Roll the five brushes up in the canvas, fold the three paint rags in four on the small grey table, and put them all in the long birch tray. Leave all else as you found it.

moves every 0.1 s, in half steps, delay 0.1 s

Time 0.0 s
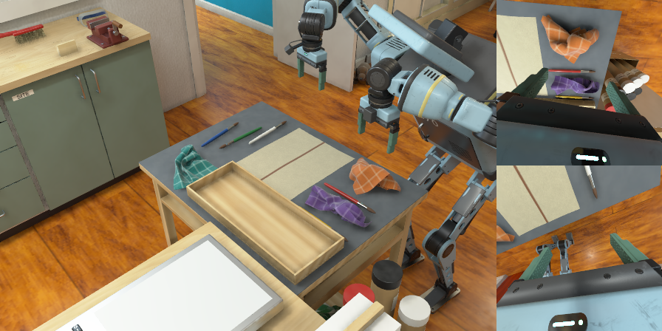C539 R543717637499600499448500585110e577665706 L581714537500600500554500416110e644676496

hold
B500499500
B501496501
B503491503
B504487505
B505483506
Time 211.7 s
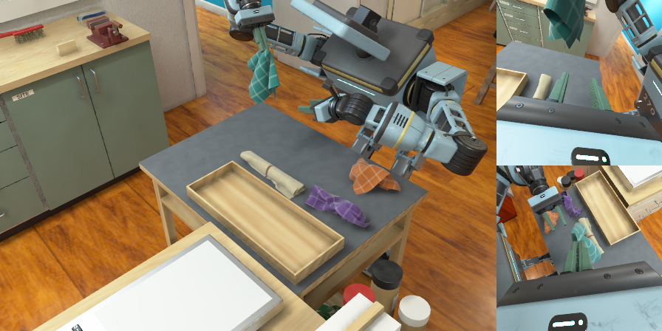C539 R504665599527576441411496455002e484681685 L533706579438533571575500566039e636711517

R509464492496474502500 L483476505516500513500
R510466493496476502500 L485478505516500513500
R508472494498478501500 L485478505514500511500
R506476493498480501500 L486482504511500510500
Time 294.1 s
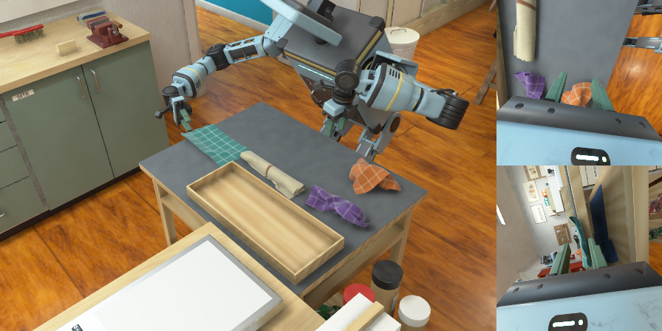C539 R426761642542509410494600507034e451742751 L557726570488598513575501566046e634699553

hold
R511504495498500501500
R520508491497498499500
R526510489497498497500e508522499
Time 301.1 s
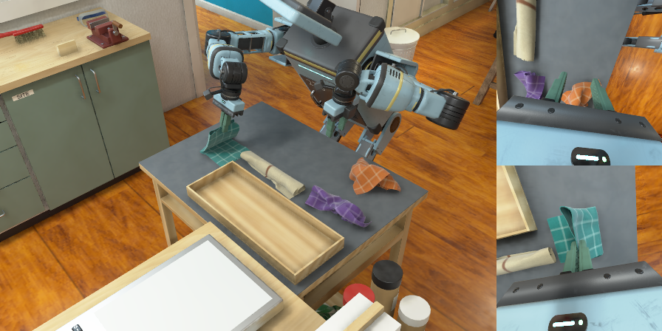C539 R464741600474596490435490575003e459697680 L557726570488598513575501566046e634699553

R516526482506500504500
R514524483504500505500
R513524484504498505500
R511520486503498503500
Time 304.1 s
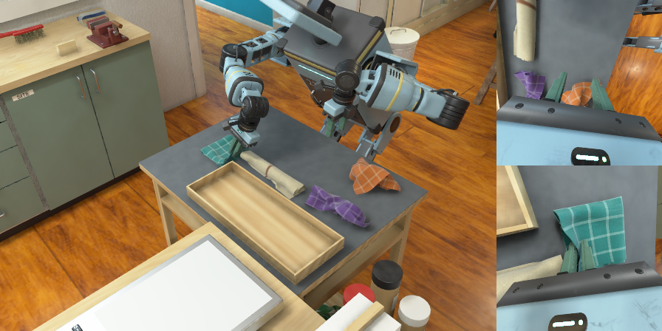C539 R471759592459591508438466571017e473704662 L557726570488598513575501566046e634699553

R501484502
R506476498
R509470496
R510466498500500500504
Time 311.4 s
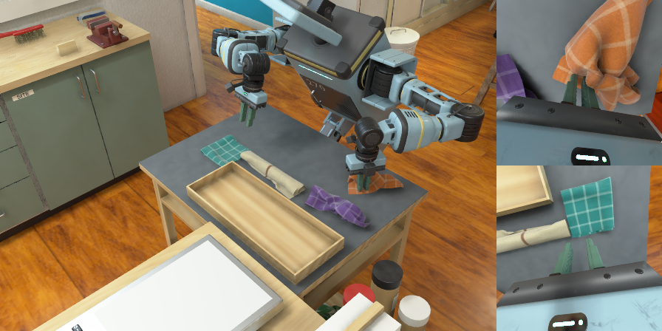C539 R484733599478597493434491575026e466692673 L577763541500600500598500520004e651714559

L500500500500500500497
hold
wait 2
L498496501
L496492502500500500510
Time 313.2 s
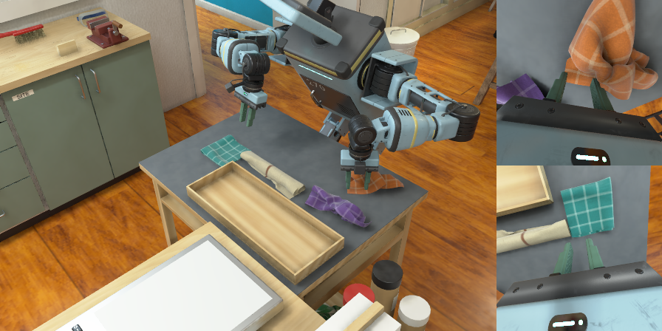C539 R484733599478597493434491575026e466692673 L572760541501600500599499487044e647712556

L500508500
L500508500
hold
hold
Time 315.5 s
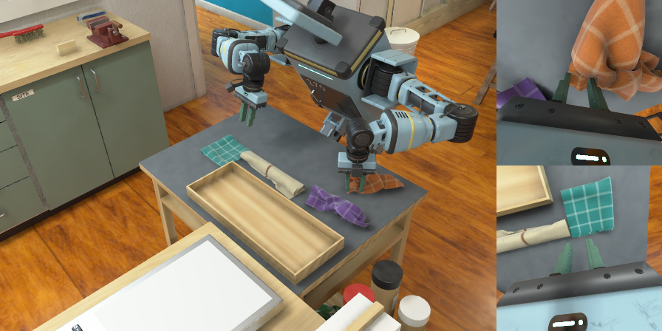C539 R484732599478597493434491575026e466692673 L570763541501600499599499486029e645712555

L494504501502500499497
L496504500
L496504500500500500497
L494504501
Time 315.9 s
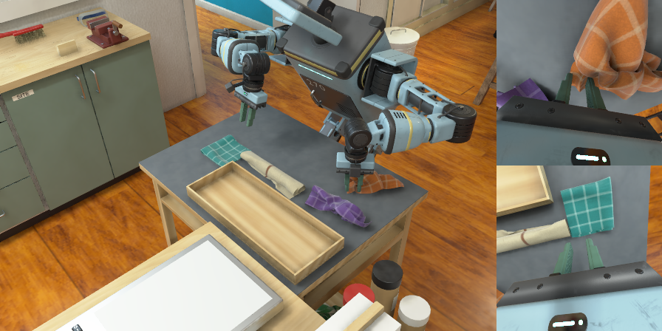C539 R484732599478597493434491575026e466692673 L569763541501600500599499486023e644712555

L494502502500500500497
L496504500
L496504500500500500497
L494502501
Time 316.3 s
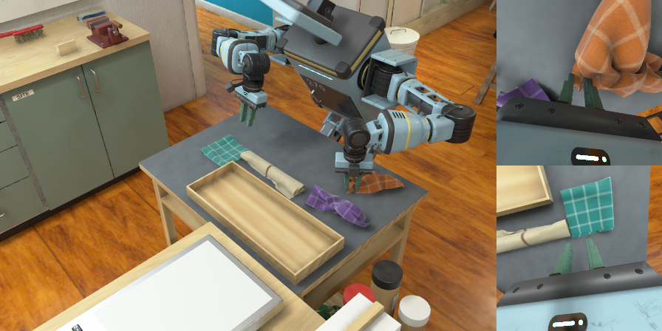C539 R484733599478597493434491575026e466692673 L568763541501600500599499486017e643712555

L494502501500500500497
L494504501
L496504502500500500497
hold
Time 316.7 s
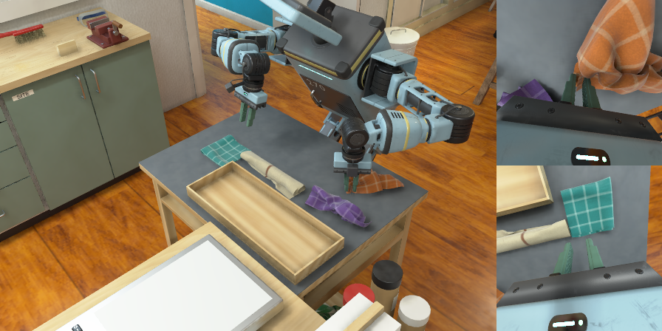C539 R484732599478597493434491575026e466692673 L567763541501600499599499486011e642712554

L500502500500500500497
hold
L500504500500500500497
hold
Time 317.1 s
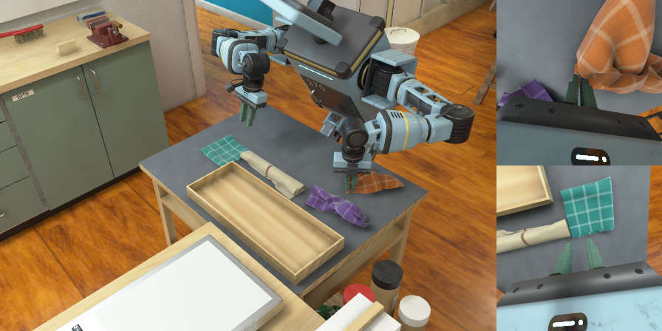C539 R484733599478597493434491575026e466692673 L567763542501600499599499486003e642712554

hold
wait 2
R501498502497496499500 L500494500500502500507
R500496504497492497500 L501484502501504502500
R500494504494490496500 L502474504500504504500
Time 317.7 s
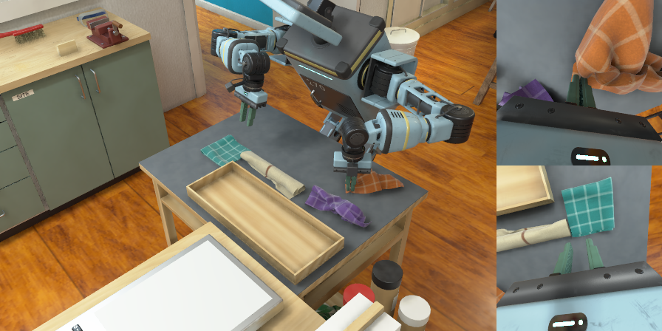C539 R484732599479597491433492574026e465692674 L567762542501600499599499485003e642712554

R501494506493488494500 L503468503500504504500
R501492508493484494500 L503464503499504503500
R500492509491482495500 L503462503499506503500
R501492508489482496500 L503458503500506504500
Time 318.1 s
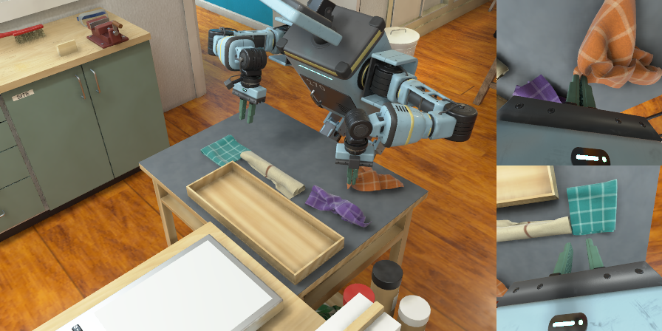C539 R484731601484597484425498566026e462693678 L568755542498600499598502482003e644711555

R501490508491480493500 L503456501499506507500
R502488510491480493500 L503456501498506505500
R500488511489478494503e479506533 L501456502498506505500
R500488511489478494500e480506535 L499454503498508505500e501486502
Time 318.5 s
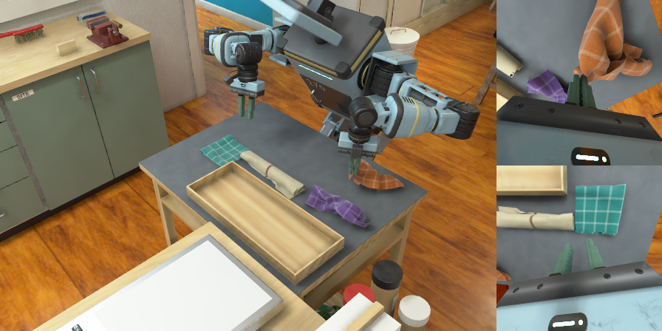C539 R485728603491596475416506555026e457695683 L569745543493600498597506477003e645710556

R501488513488478492500 L497452503495510504500e501482502
R504488514488476492500 L493448505493512505500
R503488512488474492500 L492446508493512505500
R503488512488476492500 L491446508494512507500
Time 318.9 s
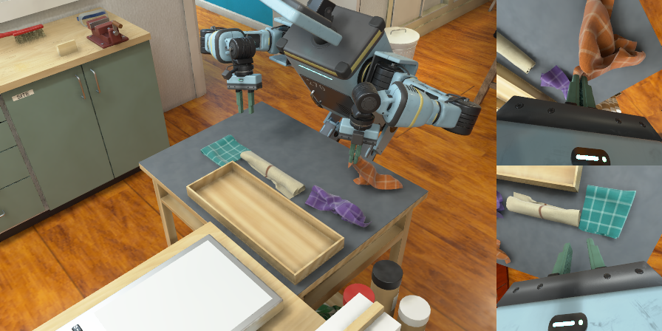C539 R485726606502594466409515538029e453697690 L568735544489599495595509469003e645706556

R503490512488476492500 L491444508494512507500
R503488512488476492500 L491444508492514506500
R504490514488476492500 L489442509492514506500
R506490513489478494500 L487442510492514508500
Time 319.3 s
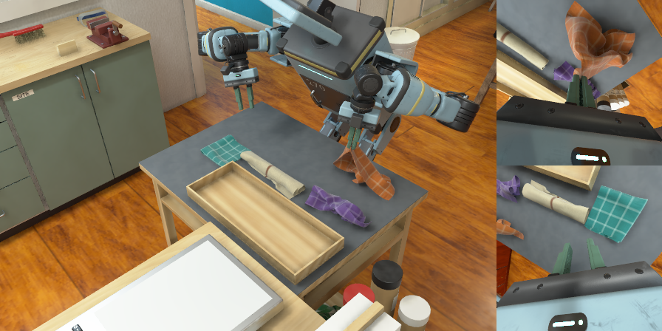C539 R486723608514590459405523518029e449702696 L566722546484598490591511460003e643703555

R505492511489478494500 L488442512492514508500
R505492511489478494500 L488444512492514508500
R505494511489480494500 L486444513492514508500e487474501
R504496509488482497500 L486444513492514508500
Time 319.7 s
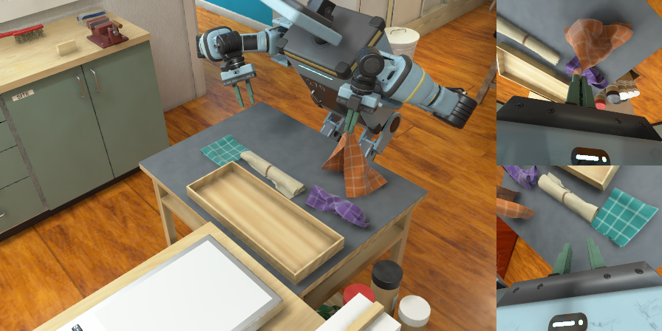C539 R487721611525585454404528500029e447706701 L563710548477596487585514450003e640699555

R505500507484484498500 L485444515492516506500
R505498507480488500500 L479448518491518504500
R506500508480488500500 L470448522488520503500
R506498508480486500500 L462446528486520504500
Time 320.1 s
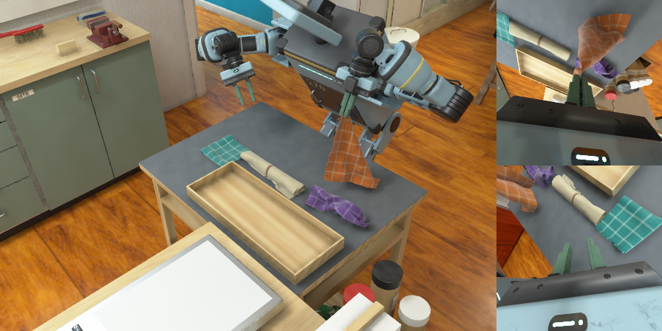C539 R488721613532578446405528484029e445713707 L558696552471594483576512437003e634692555

R506498508480486500500 L456444530486522504500
R508498508481486502500e495518528 L454448531486524502500e457458506
R508500508479486502500 L453448532484524503500e456454510
R508500509478486501500 L452450534486522504500
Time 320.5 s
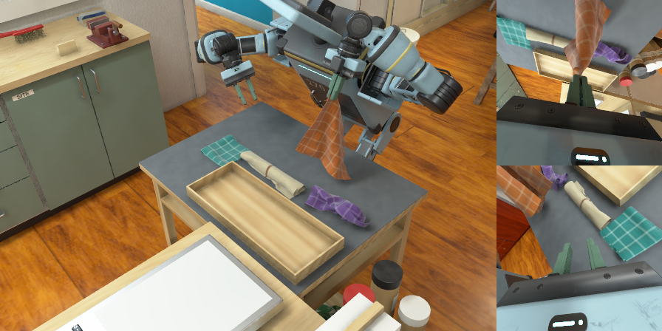C539 R489721614537571440407525472029e444716711 L549686558467592479566507425003e626685555

R507500510480486500500 L452454534488520503500
R506498508480486500500 L454460529490516502500
R508498508480486500500 L456466528492512501500
R508498509480486500500 L460476528
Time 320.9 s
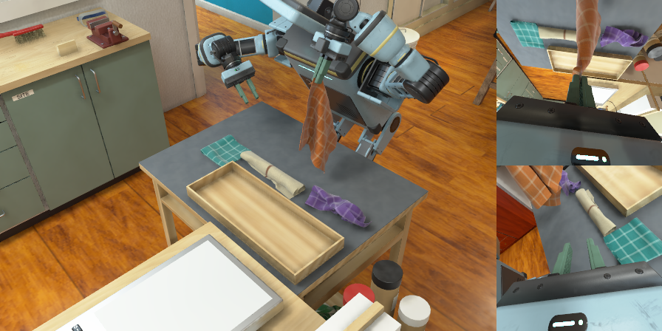C539 R491720616544561434411519459029e443722717 L539676564462589476555501416003e616677557

R508500509480486500503 L465486526498502501500
R508500508483486501500 L467490523
R508500508483488501500 L465490524
R506498508483488501500 L463490525e471480515
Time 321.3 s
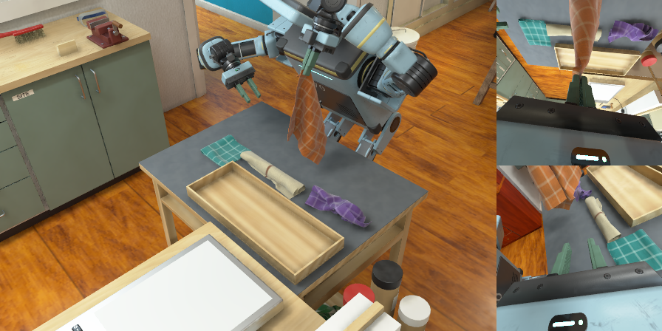C539 R492720618551552431416512447032e444728721 L531673570462589475553500415003e608672559

R506500508485488500500 L465492524
R506498508485490500500 L468492523
R507500506487492499500 L469494520
R505500507489492500500 L471494519
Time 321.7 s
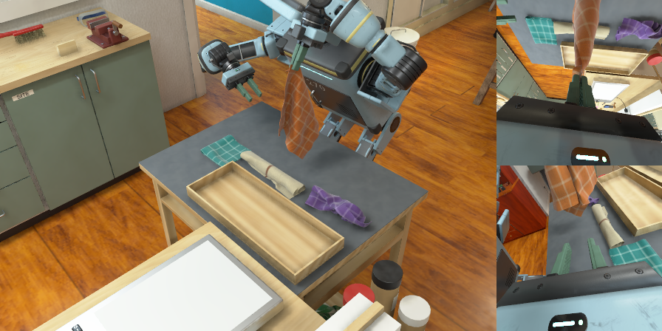C539 R494720620556543430420506440032e445733724 L523671575462589475554500416003e601668562

R505500507489492500500 L475496517
R504498505489492500500 L480496515
R503498503491494500500 L483496512
hold
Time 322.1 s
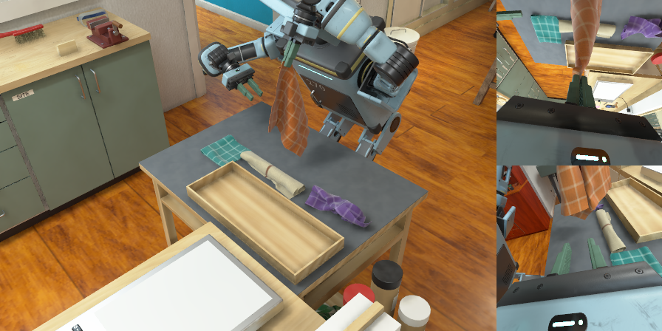C539 R494720621560538430424501435032e445736726 L518670578462589475553500416003e596666565

hold
hold
L500500500
hold
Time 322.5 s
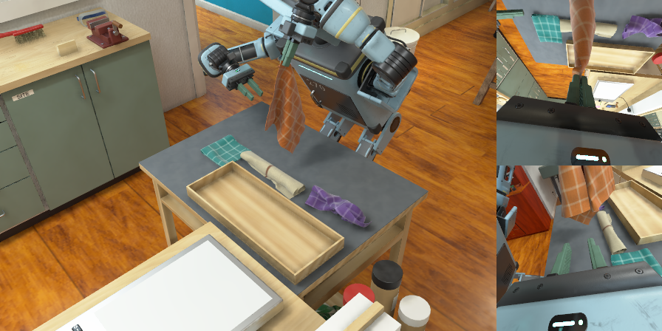C539 R495720621561537430425500434032e446737726 L518670579461589475553500416003e594666565

hold
hold
hold
hold
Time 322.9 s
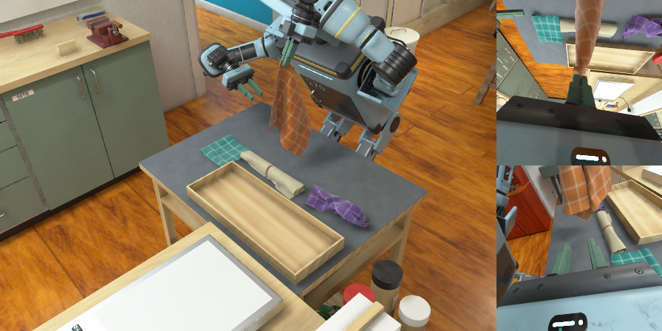C539 R495720621561537430425500434032e446737726 L517670579461589475553500415003e594666565

hold
hold
hold
hold
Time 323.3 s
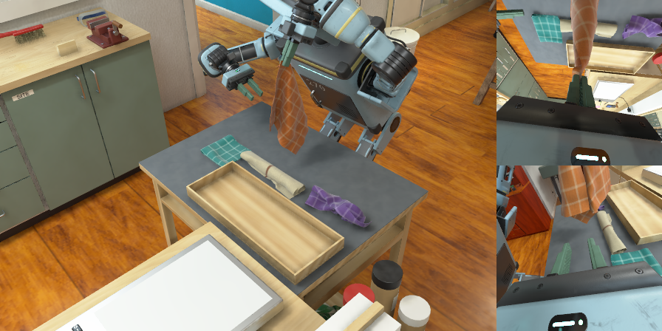C539 R495720621561537430425500434032e446737726 L517670579461589475553500415003e594666565

hold
hold
hold
hold
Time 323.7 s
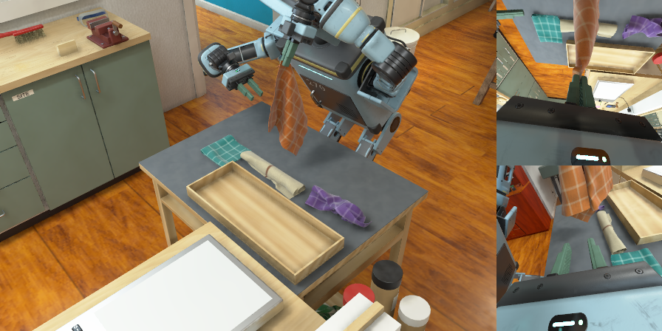C539 R495720621561537430425500434032e446737726 L517670579461589475553500415003e594666565

hold
hold
hold
hold
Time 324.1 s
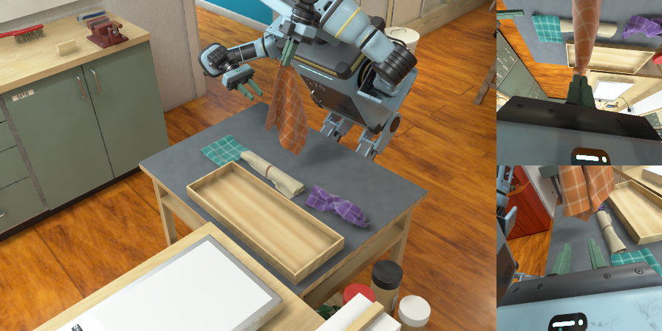C539 R495720621561537430425500434032e446737726 L517670579461589475553500415003e594666565

hold
hold
hold
hold
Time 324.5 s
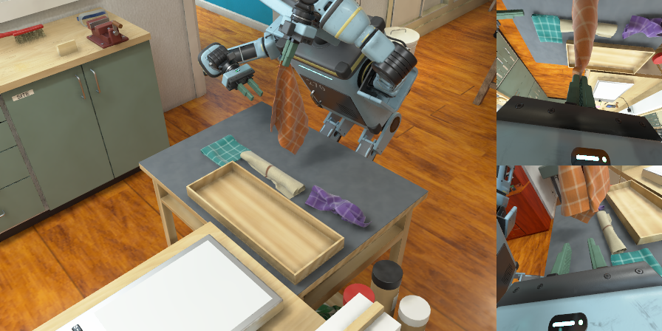C539 R495720621561537430425500434032e446737726 L517670579461589475553500415003e594666565

hold
hold
hold
hold
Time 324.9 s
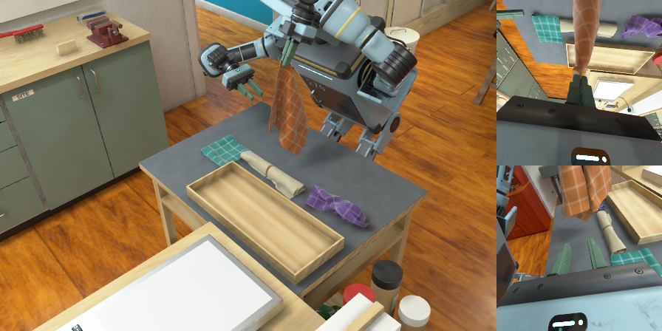C539 R495720621561537430425500434032e446737726 L517670579461589475553500415003e594666565

hold
hold
hold
hold
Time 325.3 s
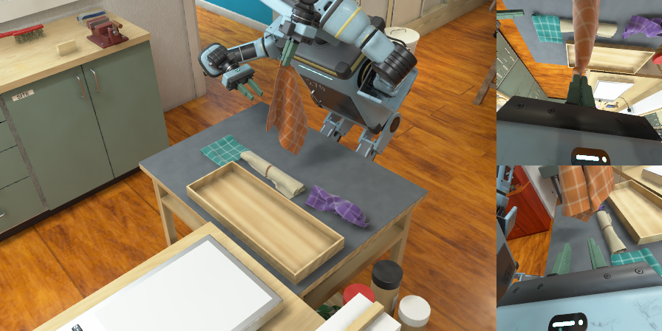C539 R495720621561537430425500434032e446737726 L517670579461589475553500415003e594666565

hold
hold
hold
hold
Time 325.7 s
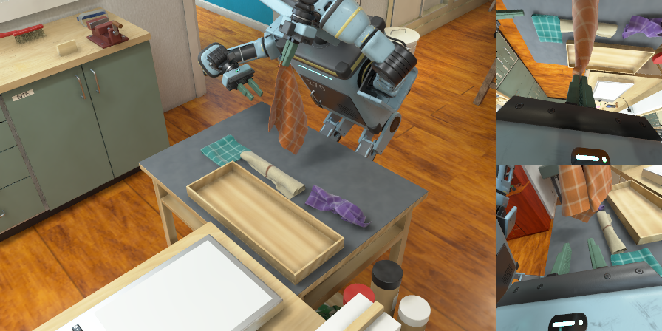C539 R495720621561537430425500434032e446737726 L517670579461589475553500415003e594666565

hold
hold
hold
hold
L500500500503496501500
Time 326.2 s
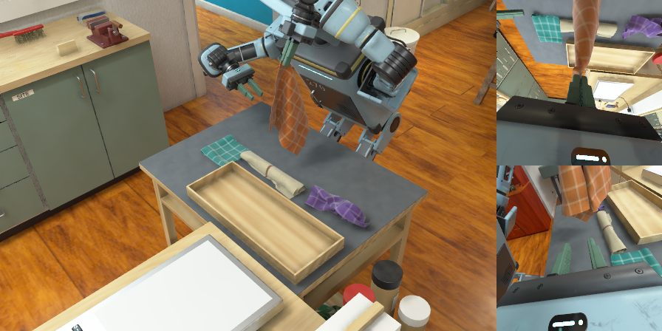C539 R495720621561537430425500434032e446737726 L517670579461589475553500415003e594666565

L500500500505492502500
L500500500508488503500
L502500499508486503500
L502500499508482503500
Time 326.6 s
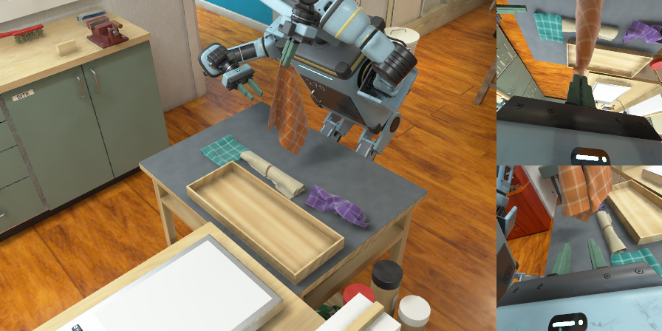C539 R495720621561537430425500434032e446737726 L517670579461589477559505419003e594666565

L501500502511480504500
L501500502512480503500
L500500500512478503500
L500500500513476505500
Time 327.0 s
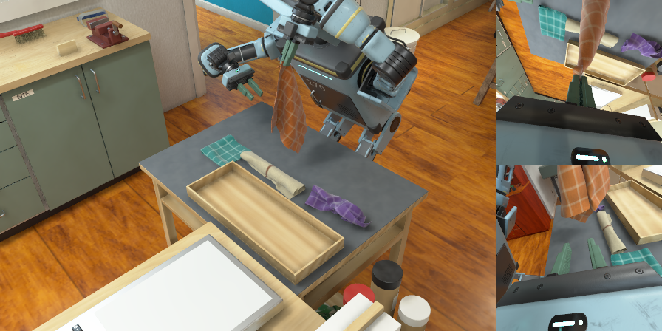C539 R495720621561537430425500434032e446737726 L518670579462590478570512430003e595666565

L501500502513476505500e508494503
L502500499515476504500
L502498499515474504500
L500500500515474504500
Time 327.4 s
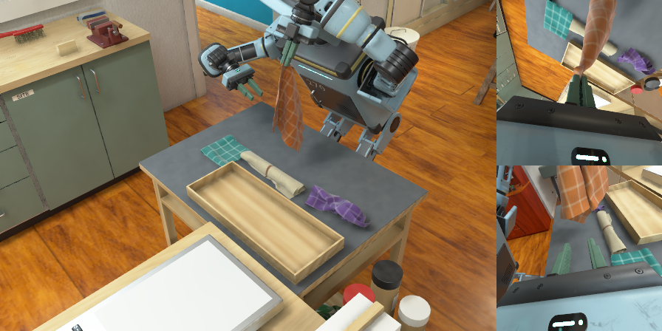C539 R495720621561537430425500434032e446737726 L518670579463591481581522445003e595665566

L501500502516474506500
L501500502516474506500
L500500500513474505500
L500500500513474505500
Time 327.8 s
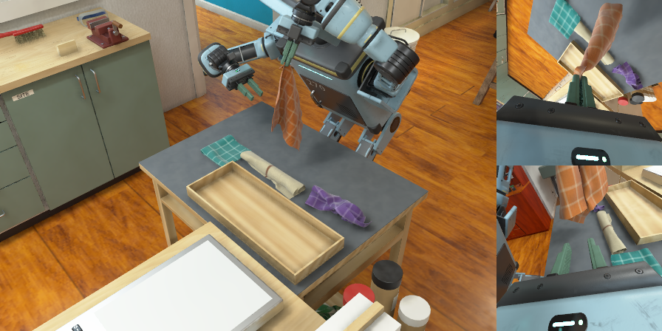C539 R495720621561537430425500434032e446737726 L518670579462591484589531465003e596665566

L500500500515474504500
L502500499514474503500
L500500500514474503500
L501500502514474503500
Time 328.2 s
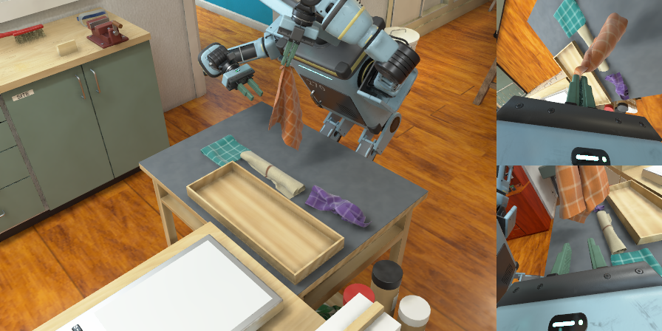C539 R495720621561537430425500434032e446737726 L518670579463592486592536487003e596665566

L501500502514474503500
L501500502514472503500
L500500500516472502500
L501498502516472502500
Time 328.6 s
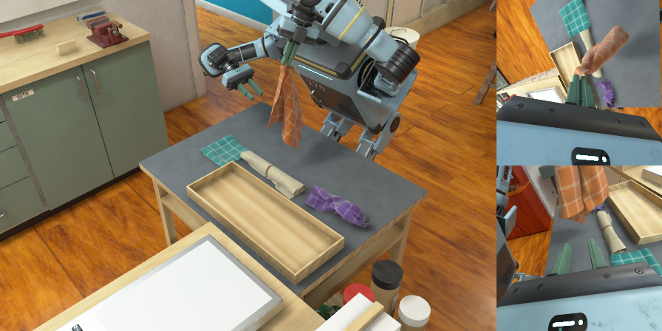C539 R495720621561537430425500434032e446737726 L518670579463592489592538510003e596665566

L503500501516472502500e496506495
L503500501516470502500
L500500500516470502500
L500500500516470502500
